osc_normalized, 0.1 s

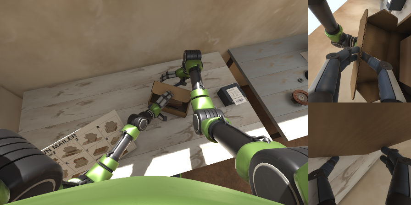R 621 -78 114, -5 67 -74, -3 74 67, 100, tips 0 -59 145, 12 58 147, -12 58 146. L 493 -76 184, 71 -68 18, 13 -12 -98, 0, tips 0 6 143, 12 -8 145, -12 -11 147. Base. Camera 95 1 902, 44 1 -90, 2 -100 0

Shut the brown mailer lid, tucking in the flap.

[0.000, 0.000, 0.000, 0.005, 0.000, 0.001, -0.55, 0.000, 0.000, 0.000, 0.000, 0.000, 0.000, 0.000, 0.000, 0.000, 0.003, -0.001, -0.005, 0.000, 0.000, 0.000, 1.00, 0.000, -0.006, -0.011, 0.000, -0.010, 0.004, 0.000, 0.000, 0.000, 0.000, 0.000, 0.000]
